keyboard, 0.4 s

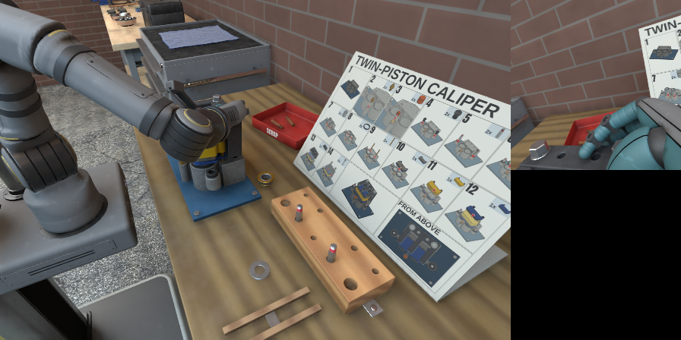R -76 282 570, -33 43 84, 92 -6 40, 17, tips 2 23 103, 19 43 102, 2 62 107. Base. Camera 457, -2 62 79, 100 3 0

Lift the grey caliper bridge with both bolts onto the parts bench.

> a1 f2 w1 thumb -16 -34 14 middle -3 29 14
